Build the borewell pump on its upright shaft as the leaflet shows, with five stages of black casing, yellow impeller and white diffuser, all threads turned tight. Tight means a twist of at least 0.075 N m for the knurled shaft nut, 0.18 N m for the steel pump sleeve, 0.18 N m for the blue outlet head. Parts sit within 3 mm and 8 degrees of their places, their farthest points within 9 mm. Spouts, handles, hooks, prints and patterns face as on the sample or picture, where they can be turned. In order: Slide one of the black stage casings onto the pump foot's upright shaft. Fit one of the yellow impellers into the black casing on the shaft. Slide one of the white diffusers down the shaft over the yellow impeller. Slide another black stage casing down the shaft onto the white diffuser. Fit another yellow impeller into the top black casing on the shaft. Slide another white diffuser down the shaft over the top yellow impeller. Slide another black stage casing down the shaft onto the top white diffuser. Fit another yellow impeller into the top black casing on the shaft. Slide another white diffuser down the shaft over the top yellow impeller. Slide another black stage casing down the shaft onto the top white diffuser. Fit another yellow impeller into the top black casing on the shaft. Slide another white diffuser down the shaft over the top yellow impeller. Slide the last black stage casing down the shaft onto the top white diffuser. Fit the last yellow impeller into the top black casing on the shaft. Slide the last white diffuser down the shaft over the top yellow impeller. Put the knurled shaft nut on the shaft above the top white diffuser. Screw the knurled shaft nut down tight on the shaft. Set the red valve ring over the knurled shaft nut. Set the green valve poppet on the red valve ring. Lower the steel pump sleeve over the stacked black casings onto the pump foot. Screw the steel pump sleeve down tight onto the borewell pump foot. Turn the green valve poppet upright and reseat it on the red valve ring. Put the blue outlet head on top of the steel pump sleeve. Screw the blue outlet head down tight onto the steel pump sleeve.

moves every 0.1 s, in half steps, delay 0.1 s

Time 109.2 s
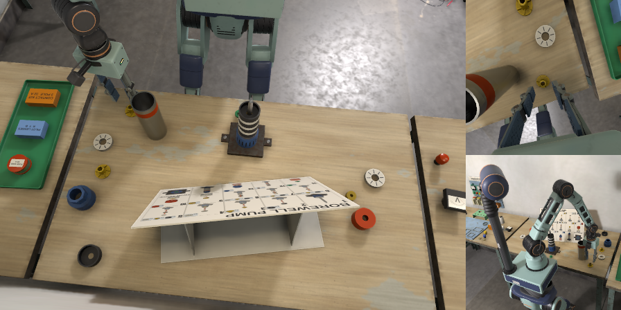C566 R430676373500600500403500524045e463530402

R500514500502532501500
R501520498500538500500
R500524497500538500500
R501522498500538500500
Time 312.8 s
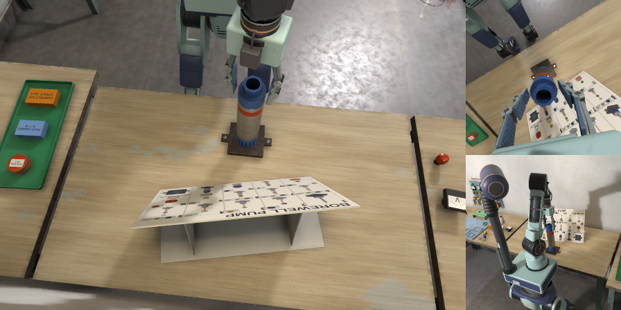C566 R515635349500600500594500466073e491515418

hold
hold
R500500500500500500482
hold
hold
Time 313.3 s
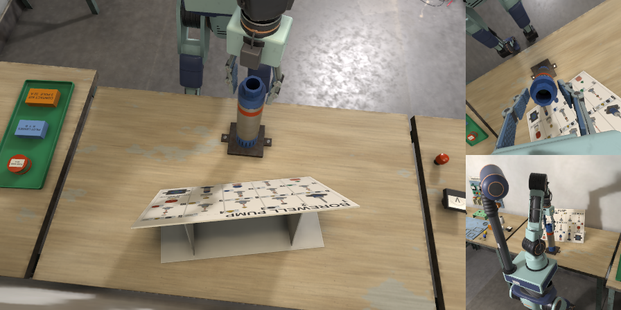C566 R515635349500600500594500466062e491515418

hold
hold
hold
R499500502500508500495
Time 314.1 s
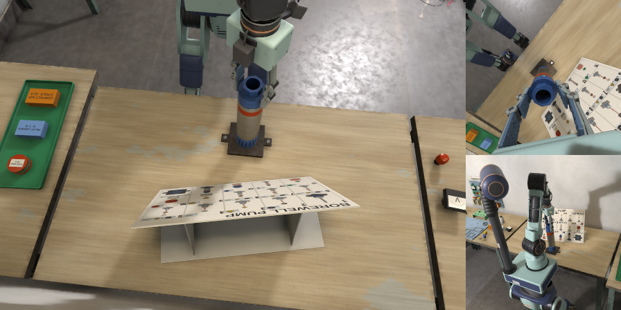C566 R515635349500600500563500422059e493514418

R499500502500610500500
R499500502502610501500
R499500502502610501500
R499500502502610501500
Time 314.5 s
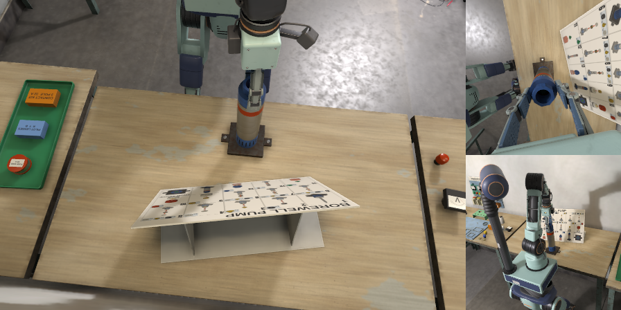C566 R515635349500600500485500401059e495514419

R499500502502610501500
R499500502502610501500
R500498500502610501500
R500498500502608501500
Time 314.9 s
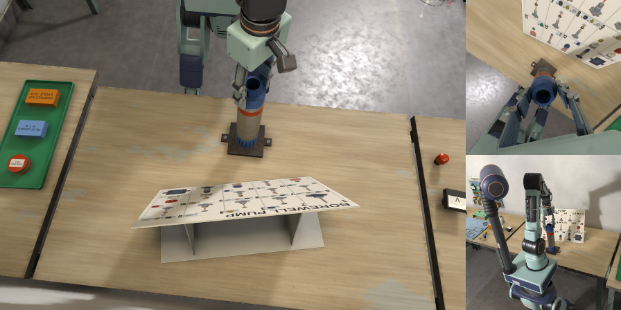C566 R515635349500600500417500444059e498514419

R499498502500612500500
R499498502500612500500
R500498500500612500500
R500498500502610501500
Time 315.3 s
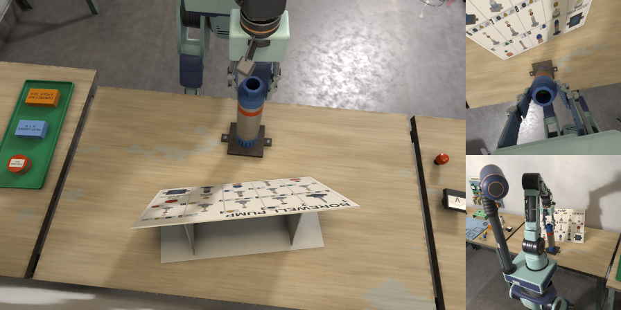C566 R515635349500600500403500525059e500514420

R500498500502608501500
R500498500500612503500
R500498500500612503500
R500498500502610501500
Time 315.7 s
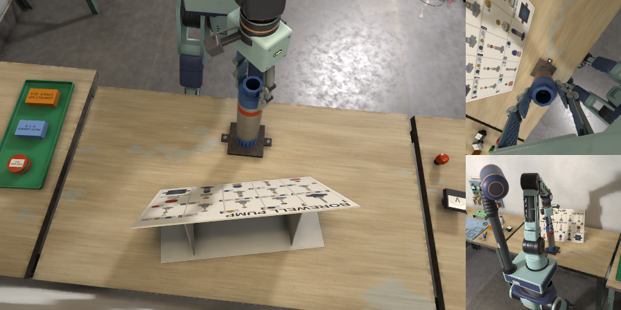C566 R515635349500600499452501588059e501514420

R500498500502612501500
R500498500502610501500
R500498500502612501500
R500498500503612500500
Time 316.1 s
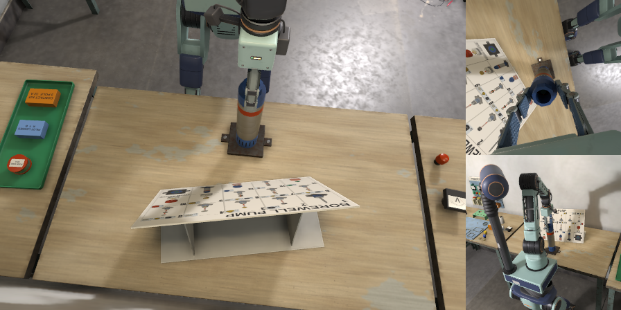C566 R515635349500600499533501594059e503514420

R500498500501610498500
R500498500501602498500
R500498500501566498500
hold
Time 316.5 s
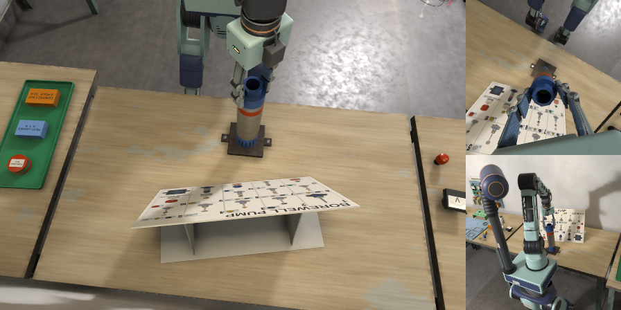C566 R515635349500600499585501552059e505514420

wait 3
R500496500
hold
hold
R502494501501500498513
hold
hold
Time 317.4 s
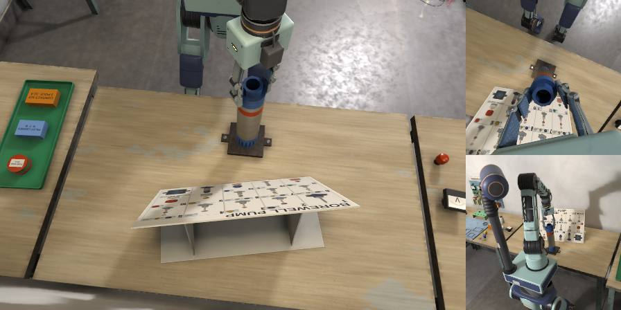C566 R515635349500600500586500551062e505514421

hold
hold
hold
hold
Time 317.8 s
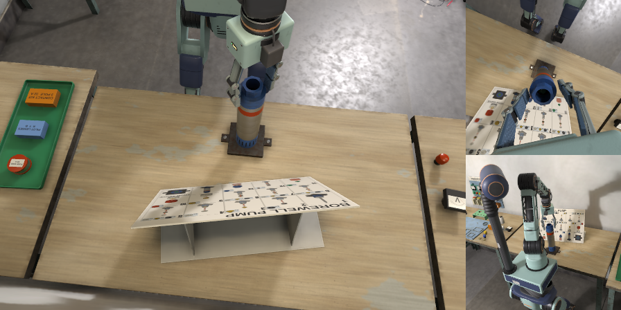C566 R515634349500600500586500551072e504514421

hold
hold
R500502500
hold
R500502500
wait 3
R500500500500464500500
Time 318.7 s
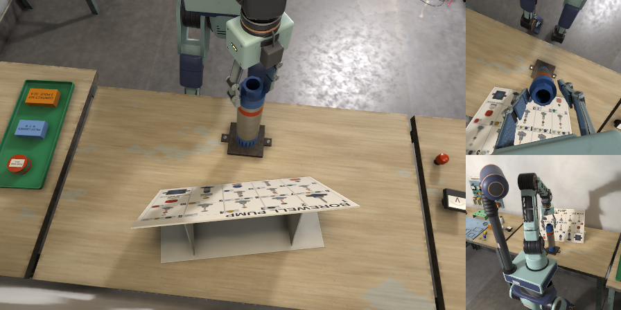C566 R515635349500600500586500551072e505514420

R500500500500428500500
R500500500500416500500
R499500502500420500500
R500500500500448500500
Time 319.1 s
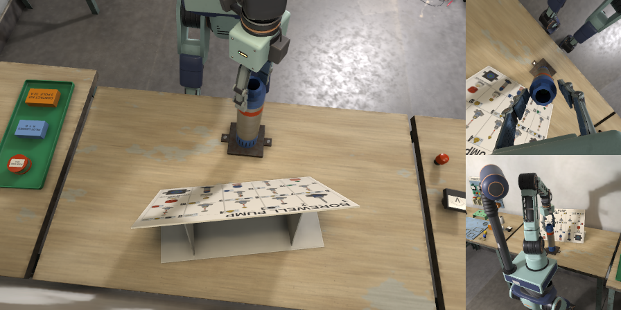C566 R515635349500600500545500589072e504514420

hold
R500500500500498500500
hold
R500500500500500500483
hold
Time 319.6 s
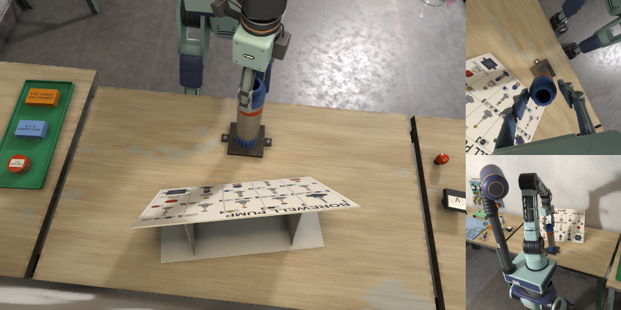C566 R515635349500600500537500593072e503514420

hold
hold
R502500501500504500500
R502500501500526500500
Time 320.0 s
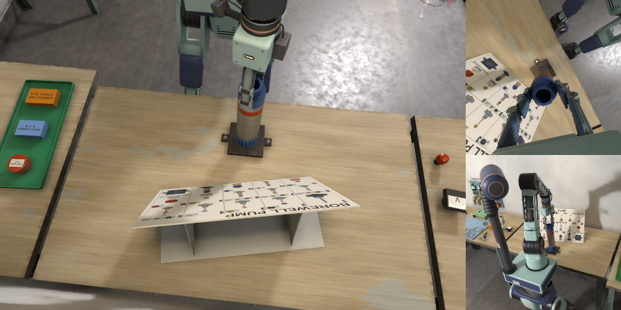C566 R515635349500600500538500592059e503514420

R502500501500548500495
R502500501500560500500
R502500501500558500500
R502500501500536500500
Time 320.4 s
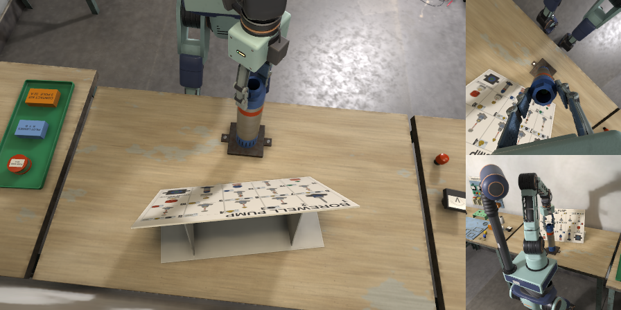C566 R515635349500600500570500571059e504514420

R502500501500514500500
hold
hold
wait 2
R502500501500500500514
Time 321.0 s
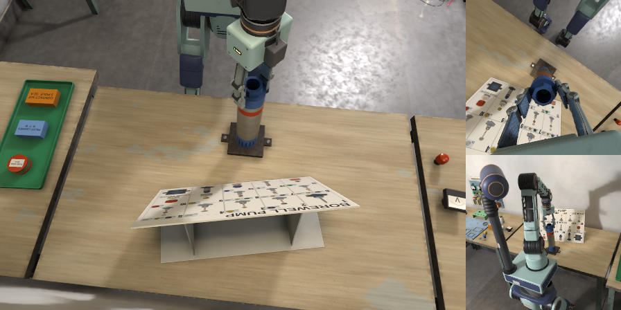C566 R515635349500600500574500567059e504514420

hold
hold
hold
hold
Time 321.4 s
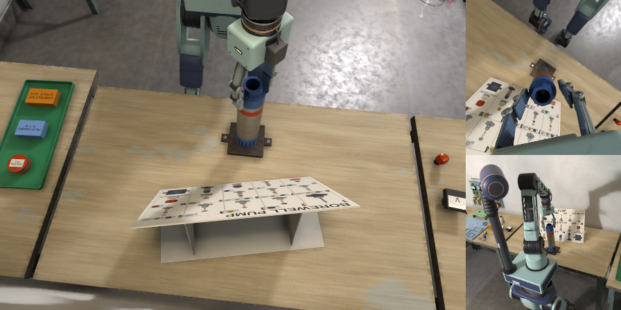C566 R515635349500600500574500567073e504514420

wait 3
R500500500500464500500e490500500
R500500500500428500500
R497500500500416500500
R500500500500412500500
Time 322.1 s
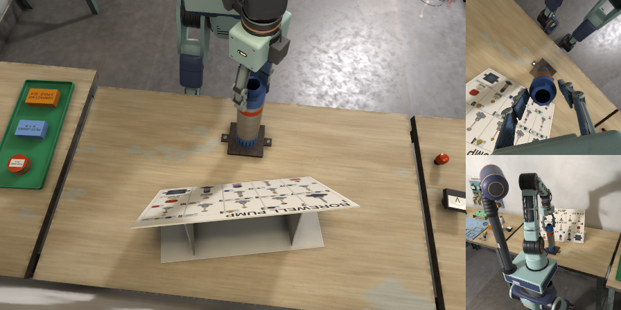C566 R515635349500600500547500588073e503514420

R500500500500414500500
R500500500501412498500
R500500500501414498500
R500500500500420500500
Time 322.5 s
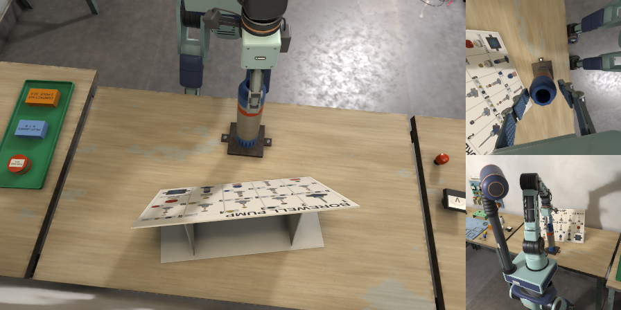C566 R515635349500600500484500599073e501514420

R500500500500450500500
hold
hold
hold
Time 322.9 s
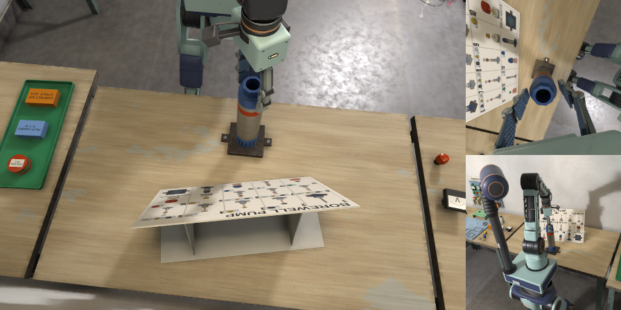C566 R515635349500600500455500589073e501514420

R500500500500500500482
hold
hold
hold
hold
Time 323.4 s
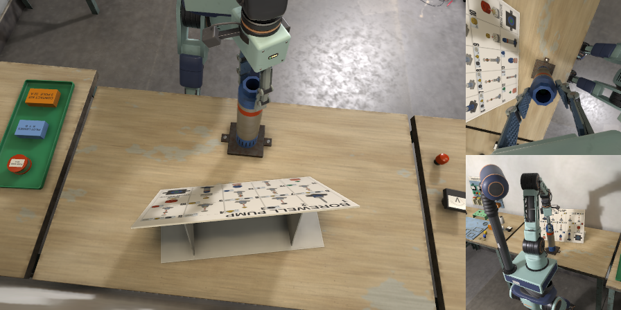C566 R515635349500600500455500589059e501514420

hold
R499500502500522500495
R500500500500562500500
R499500502500594500500
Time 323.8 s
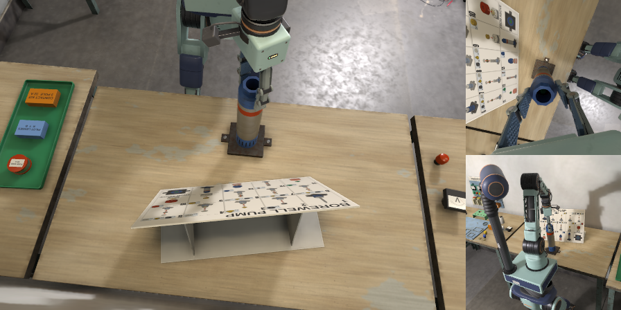C566 R515635349500600500465500594059e501514420

R502500501500604500500
R499500502500606500500
R499500502500606500500
R499500502500606500500
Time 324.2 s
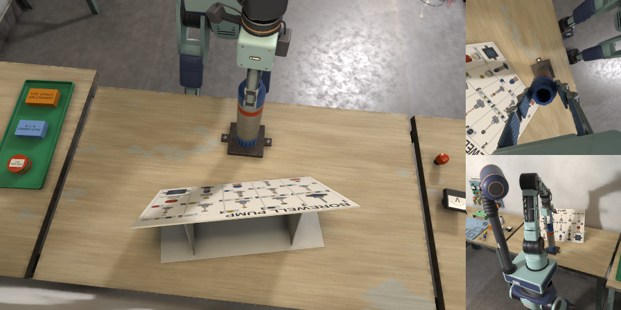C566 R515635349500600499537500593059e503514420

R499500502502604501500
R502500501501582498506
R503500500500544500504
R502500501500514500506
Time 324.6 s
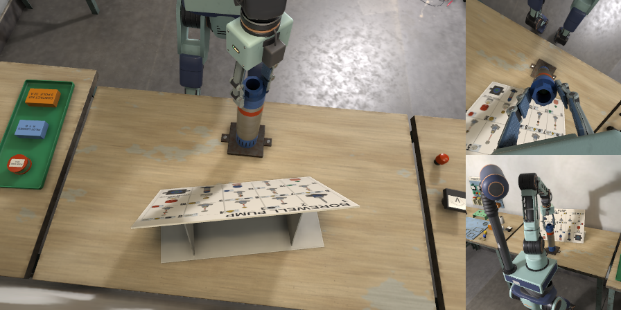C566 R515635349500600500584500554059e504514420

R500500503500506500505
hold
hold
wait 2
R500500503502504501514
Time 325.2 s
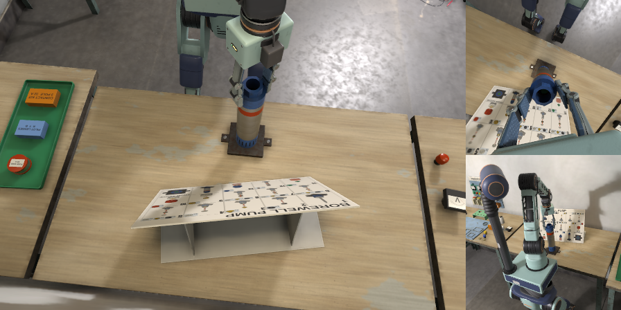C566 R515635349500600500585500553059e504514421

hold
R500500500500504500500
hold
hold
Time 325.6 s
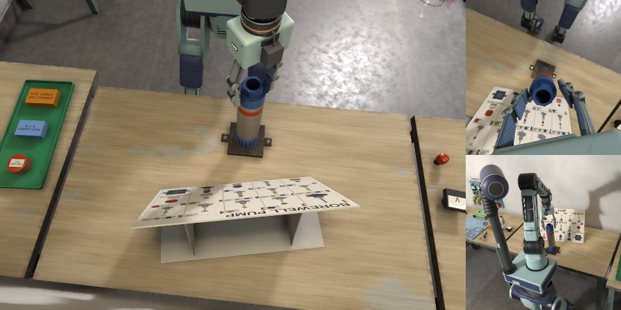C566 R515635349500600500586500551073e504514420

hold
R500482500500500500527
R500460500
R502438501
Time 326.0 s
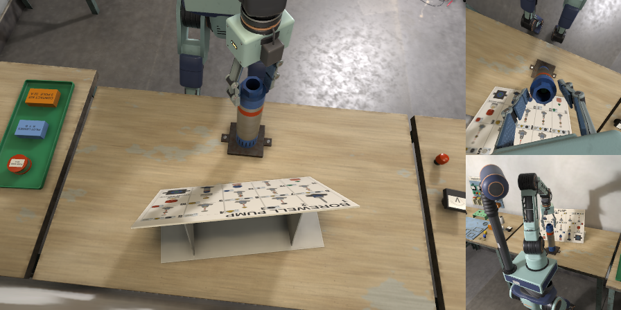C566 R515631349500600500586500551079e503513423

R497426500
R481432497
R461444494
R438458490
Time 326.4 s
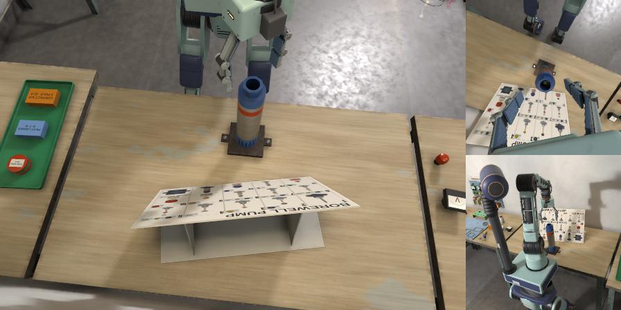C566 R511616349500600500586500551100e501511429

R426466488
R434472489
R452480492
R476490498
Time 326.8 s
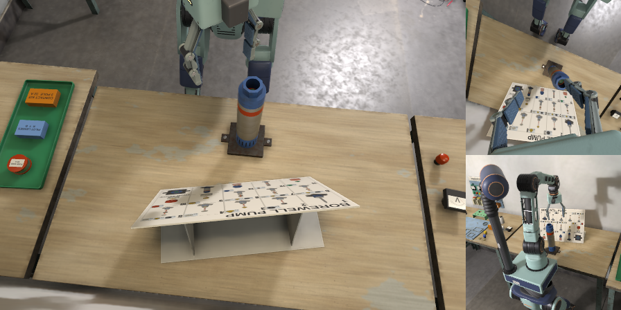C566 R497610347500600500586500551100e499511430

R493498499
hold
hold
hold
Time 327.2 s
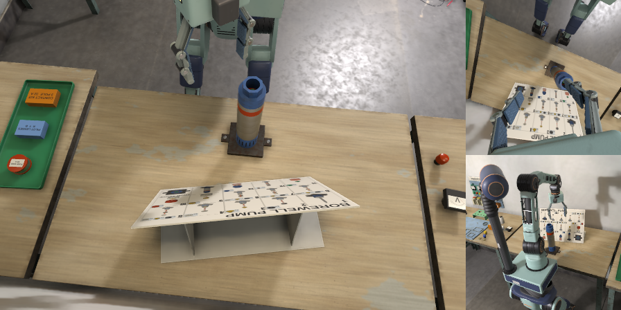C566 R496610346500600500586500551100e499511430

hold
hold
hold
hold
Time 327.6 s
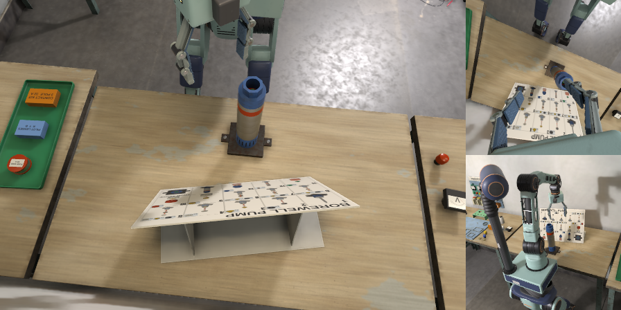C566 R496610346500600500586500551100e499511430

hold
hold
hold
hold
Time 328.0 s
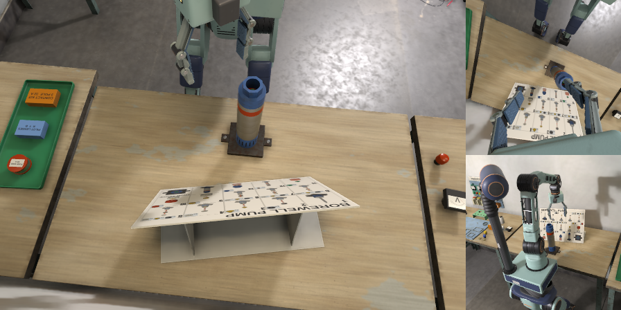C566 R496610346500600500586500551100e499511430

done
